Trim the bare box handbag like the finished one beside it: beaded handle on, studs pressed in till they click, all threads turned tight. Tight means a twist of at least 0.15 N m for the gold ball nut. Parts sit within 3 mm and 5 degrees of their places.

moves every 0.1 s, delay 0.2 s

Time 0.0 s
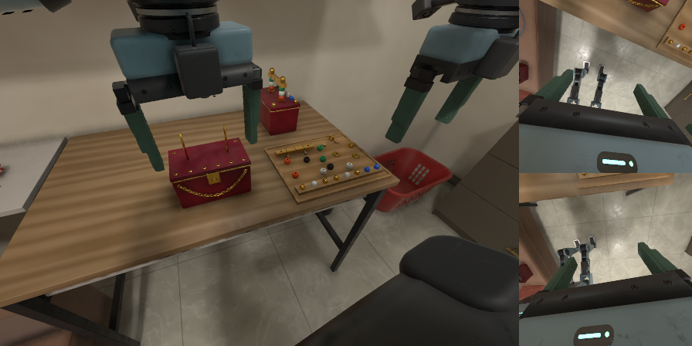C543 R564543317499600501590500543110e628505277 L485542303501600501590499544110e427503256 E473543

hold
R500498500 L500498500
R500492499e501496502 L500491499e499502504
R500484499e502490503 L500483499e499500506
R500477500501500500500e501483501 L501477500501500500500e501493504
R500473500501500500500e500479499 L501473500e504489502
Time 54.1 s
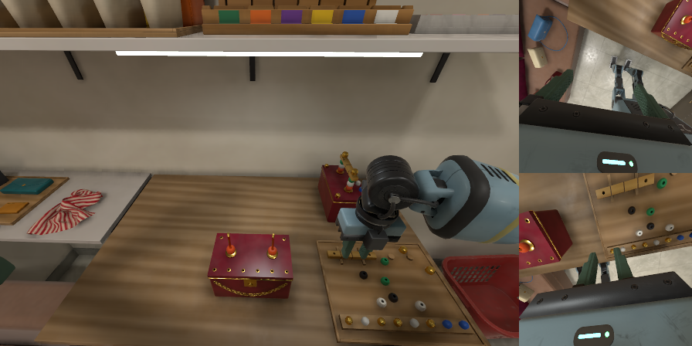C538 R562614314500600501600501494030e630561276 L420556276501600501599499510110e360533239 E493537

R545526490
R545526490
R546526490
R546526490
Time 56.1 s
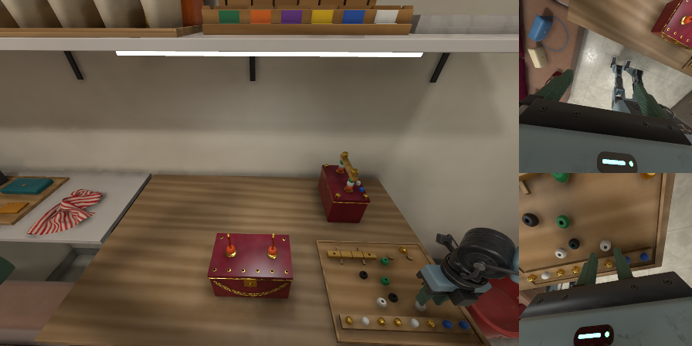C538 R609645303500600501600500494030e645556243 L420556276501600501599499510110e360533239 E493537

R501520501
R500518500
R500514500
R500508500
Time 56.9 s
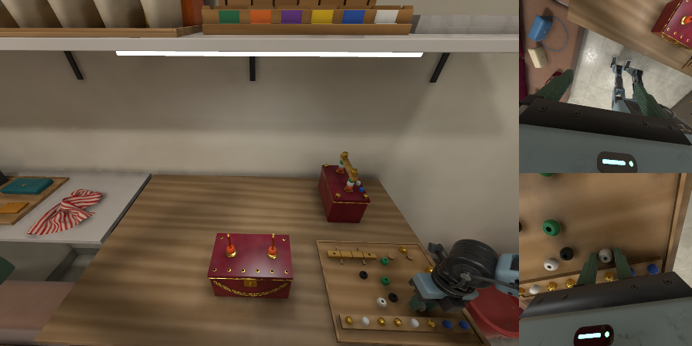C538 R609655304500600501600500494030e644560247 L420556276501600501599499510110e360533239 E493537

R500500500500500500470
hold
hold
hold
R500493500
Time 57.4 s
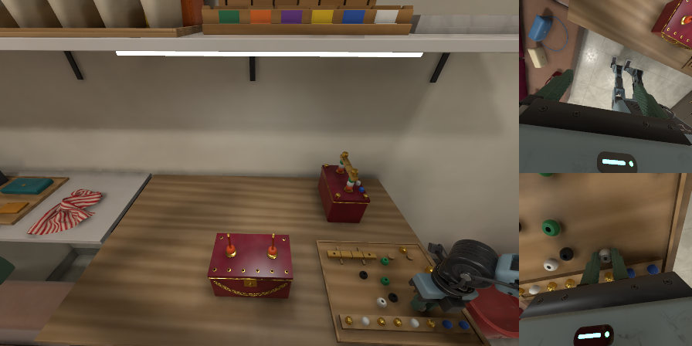C538 R609655304500600501600500494021e644560247 L420556276501600501599499510110e360533239 E493537

R499481500
R494472501
R484470503
R472471505
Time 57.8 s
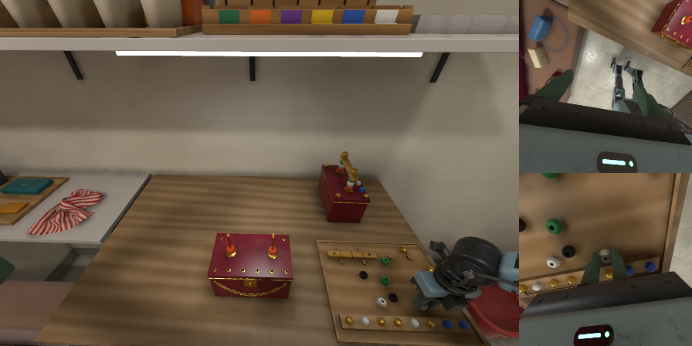C538 R608650304500600501600500494021e645557245 L420556276501600501599499510110e360533239 E493537

R462473507
R457474508e492506524
R454476508e488506531
R453478508
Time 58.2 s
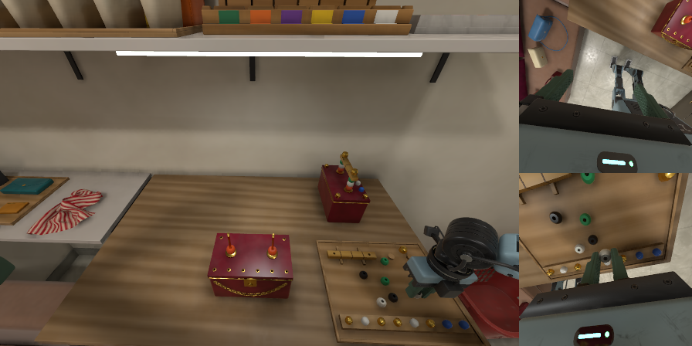C537 R595637306500600501600500494021e643559251 L420556276500600501599499510110e360533239 E493537

R453479508
R453478509
R453478509
R453478508
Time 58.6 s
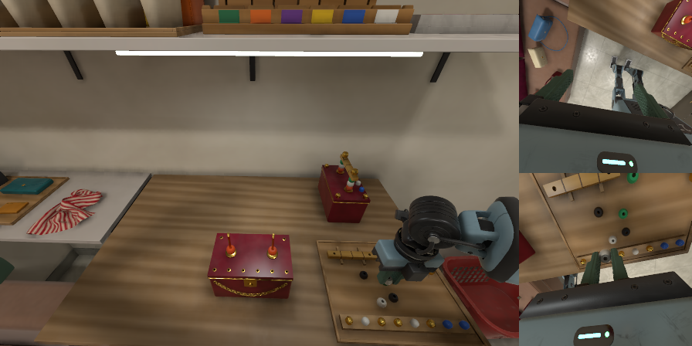C538 R574626310500600501600500494021e636562267 L420556276500600501599499510110e360533239 E493537

R454478508
R454478508e466497537
R453478509
R453478509
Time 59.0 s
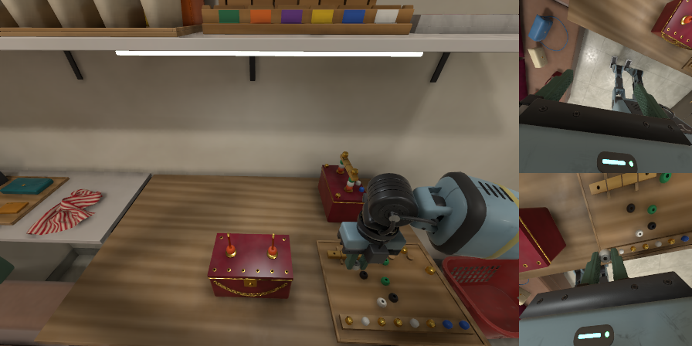C538 R554616314500600501600500494021e623563284 L420556276500600501599499510110e360533239 E493537

R454479508
R453479508
R452481508
R451483509
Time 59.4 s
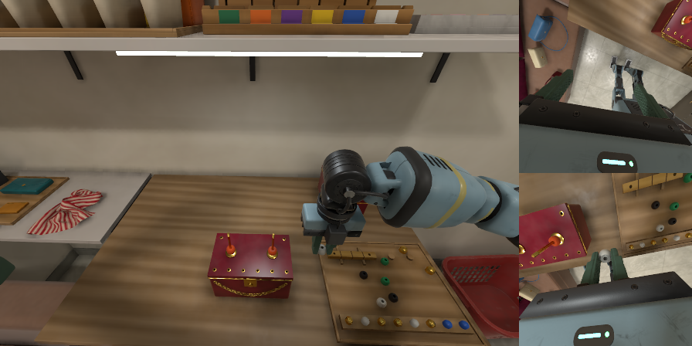C538 R533607318500600501600500494021e605561298 L420556276500600501599499510110e360533239 E493537

R451486509
R450490509
R449494509
R452498509
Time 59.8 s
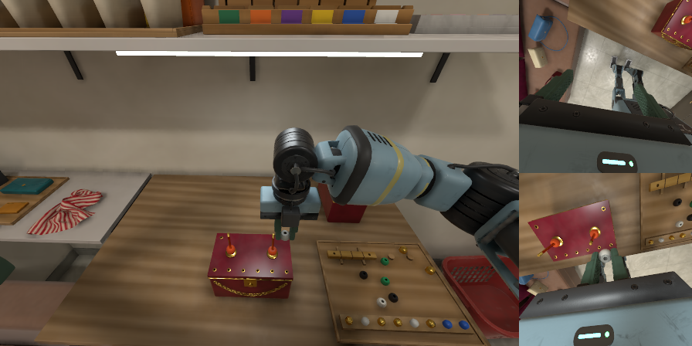C538 R511599322500600500600500494021e583558307 L420556276500600501599500510110e361533239 E493537

R457501508
R464502507
R471504505
R480506503
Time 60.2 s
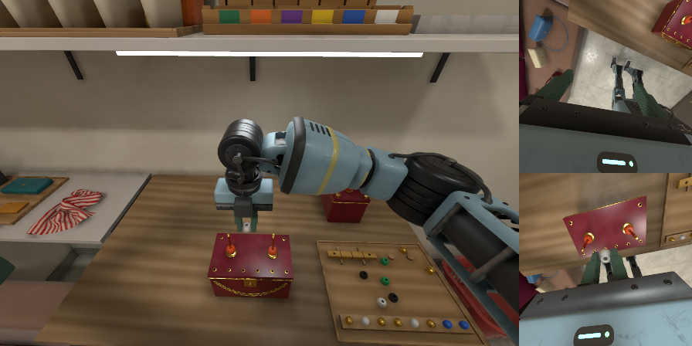C538 R491599326500600500600500494021e564557310 L420556276500600501599499510110e361533239 E493537

R490508502
R497506501
hold
R500501500
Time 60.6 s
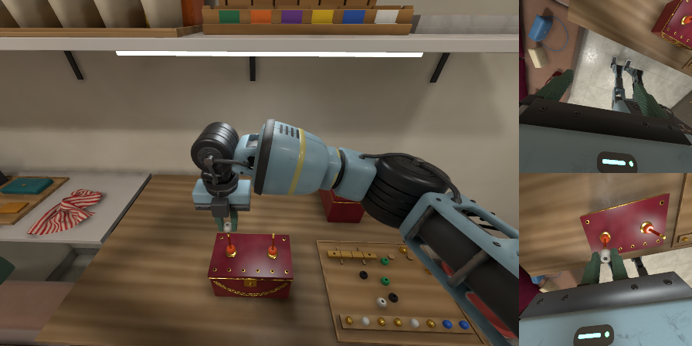C538 R483601327500600500600500494021e558558309 L420556276501600501599499510110e361533239 E493537

hold
hold
hold
hold
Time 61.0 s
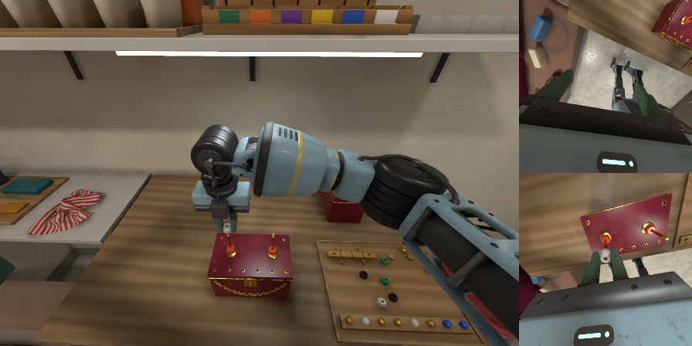C538 R483602327499600500600501494021e558558309 L420556276501600501599499510110e360533239 E493537

hold
R500502500
R500504499
R500507499
R500508500
R500511500
R500515500
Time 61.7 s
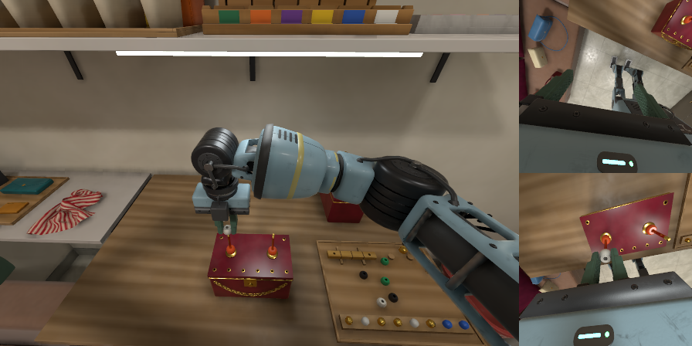C538 R483604327499600500600501494021e558559309 L420556276501600501599499510110e360533239 E493537

R500520500
R501522500
R501521499
R500518500
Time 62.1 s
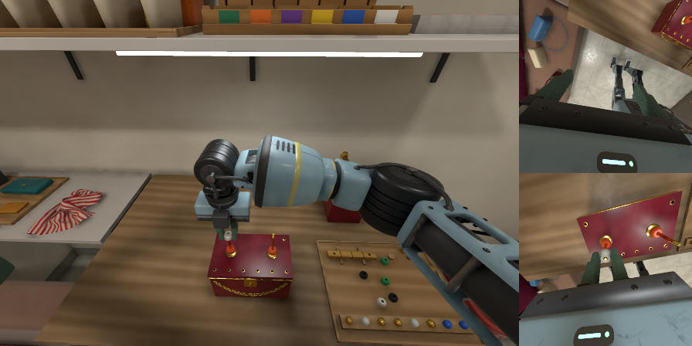C538 R483612327500600500600500494021e559564309 L420556276501600501599499510110e360533239 E493537

R500513500
R500508499
R500504500
hold
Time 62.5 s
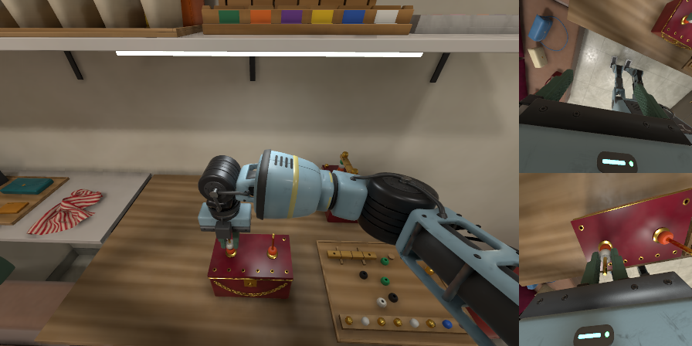C538 R483618327499600500600501494021e559566308 L420556276501600501599499510110e360533239 E493537

hold
hold
R500500499500500500510
hold
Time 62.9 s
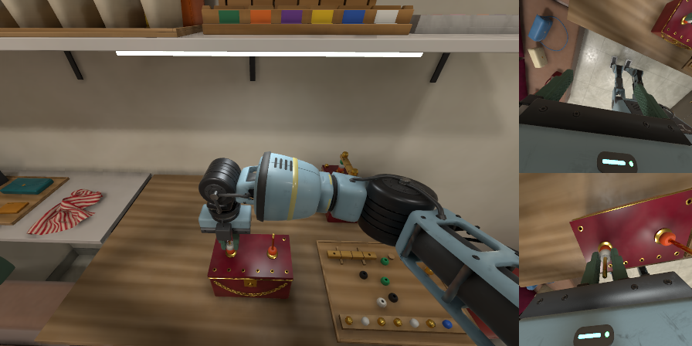C538 R483619327499600500600501494021e559567308 L420556276501600501599499510110e360533239 E493537

R500500500
hold
R500493501
R500480501
R500469500
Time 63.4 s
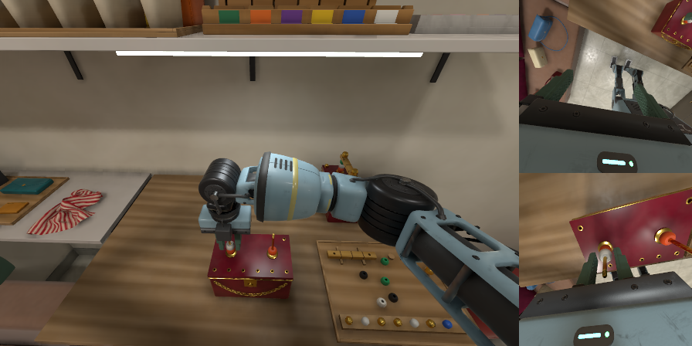C538 R483619327500600500600500494031e559566308 L420556276501600501599499510110e360533239 E493537

R501465500
R507468499
R517475497500502500500
R530482494500504500500
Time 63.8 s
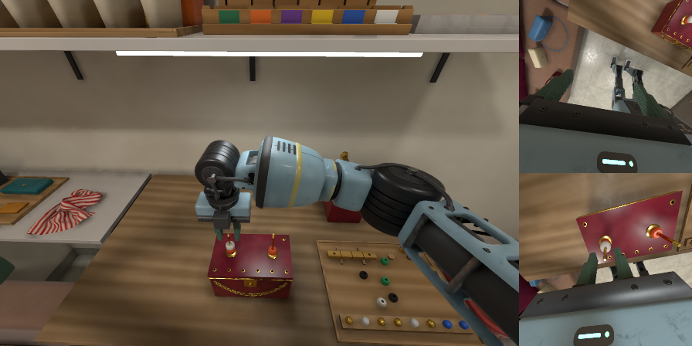C537 R484606327499600500600501494031e560559309 L420556276501600501599499510110e361533239 E493537

R542489492500505500500
R549495490499506500500
R552501490499506499500
R552506490499506499500
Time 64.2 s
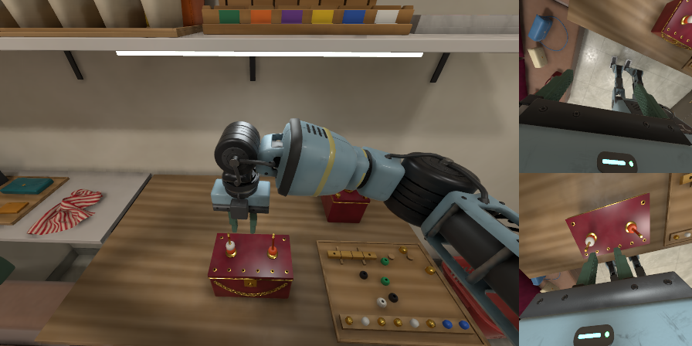C538 R499598324499600501599501488031e577557309 L420556276501600501599499510110e360533239 E493537

R551510490499506500500
R550515490500506500500
R548520490500506500500
R546524490499506499500
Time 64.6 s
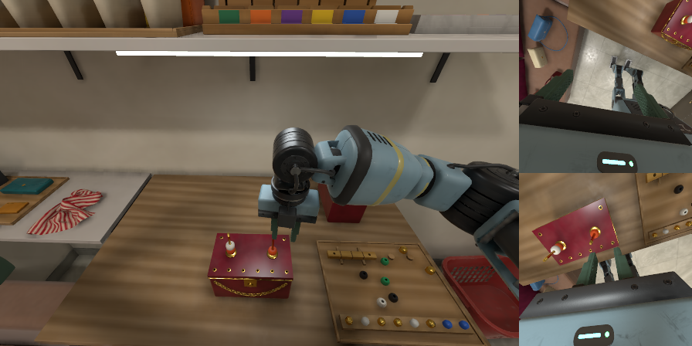C538 R522602319499600501598501479031e599560301 L420556276501600501599499510110e360533239 E493537

R544527491499506499500
R544528492500505500500
R544529491500505500500e537503468
R543529491500506500500
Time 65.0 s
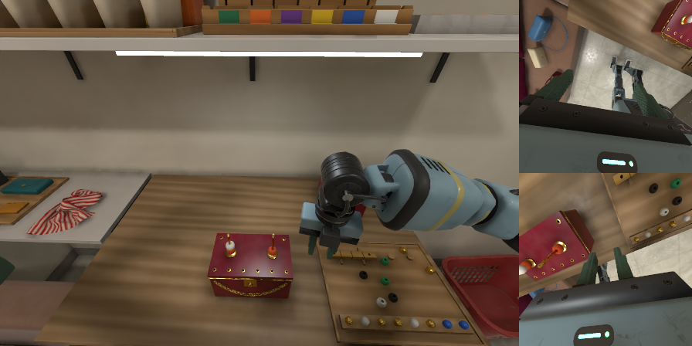C538 R542613315500600500595500470031e618565289 L420556276501600501599499510110e360533239 E493537

R543528492500506500500
R543529491500506499500
R543529492500506499500
R540528492500505500500
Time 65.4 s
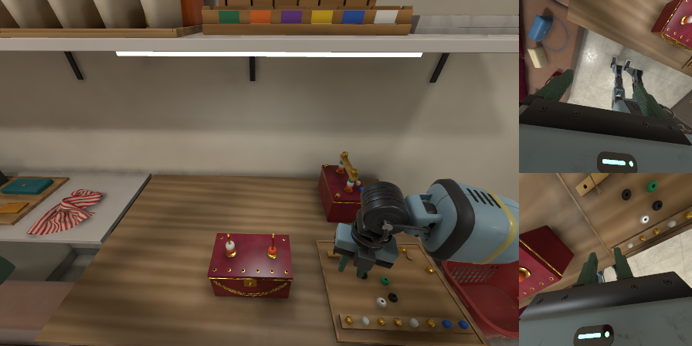C538 R561626311500600500592500462031e631566273 L420556276501600501599499510110e360533239 E493537

R536526493500505500500
R530523494500504500500
R523519496500503500500
R515516497
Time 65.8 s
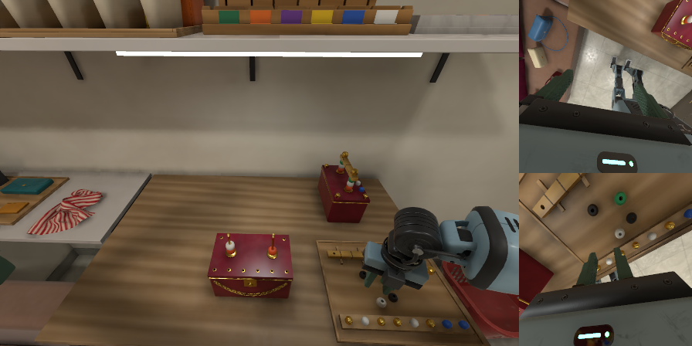C537 R578638307500600500589500454031e639564261 L420556276501600501599499510110e360533239 E493537

R508512498
R502507500
R500503500
hold
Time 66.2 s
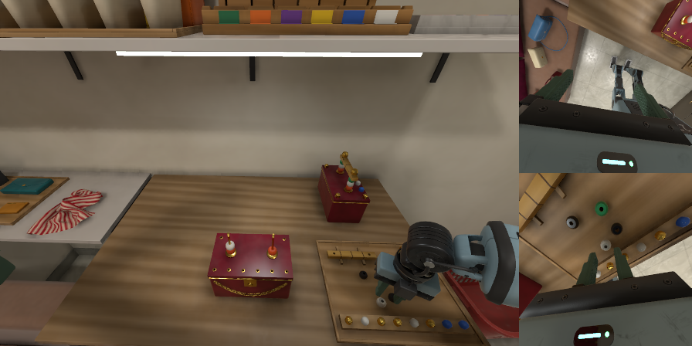C538 R584645306500600500588500453031e640565258 L420556276501600501599499510110e360533239 E493537

R500500500
hold
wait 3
R500509500
R500517500
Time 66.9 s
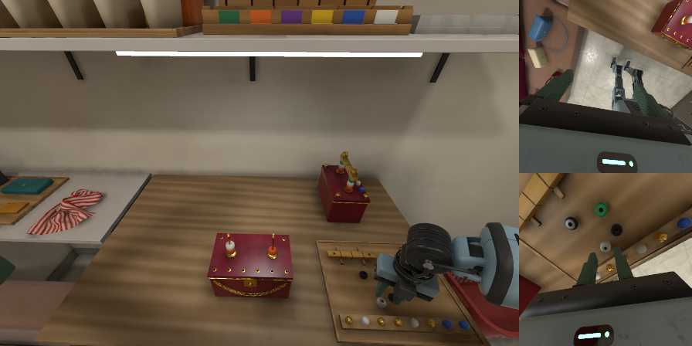C538 R584645306500600500588500453031e640565258 L420556276501600501599499510110e360533239 E493537

R500519500
R500517500
R500513500
R500509500
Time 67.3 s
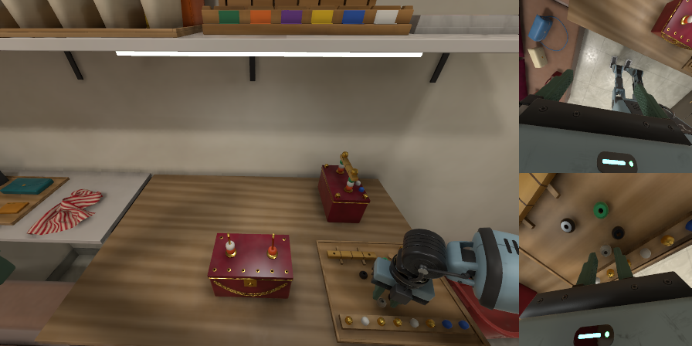C538 R584652306500600500588500453031e638568260 L420556276501600501599499510110e360533239 E493537

hold
hold
hold
R500500500500500500470
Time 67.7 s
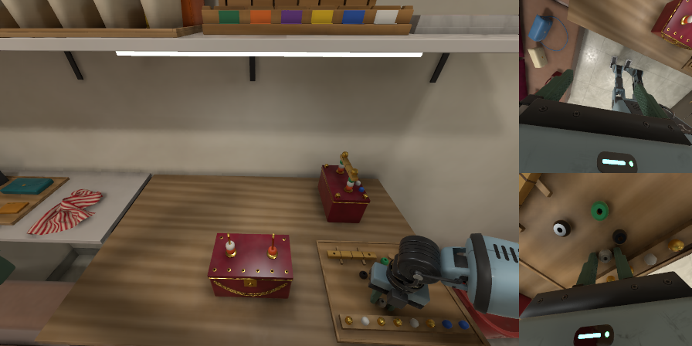C538 R584655306500600500588500453031e638569260 L420556276501600501599499510110e360533239 E493537

hold
hold
hold
R500493500
R500481501
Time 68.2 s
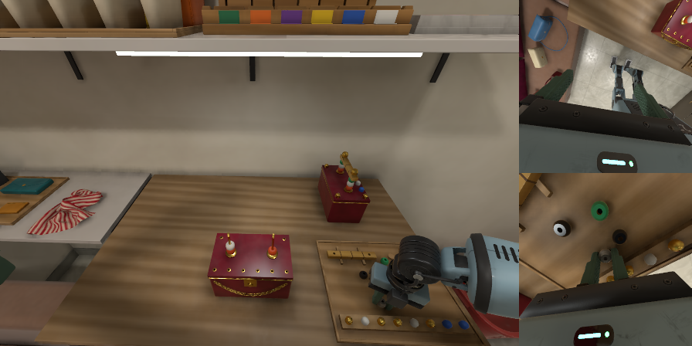C538 R584655306500600500588500453021e638569260 L420556276501600501599499510110e360533239 E493537

R495470502500499500500
R485464504500496500500
R475463507500494500500e494495515
R467464509499494500500e488496525
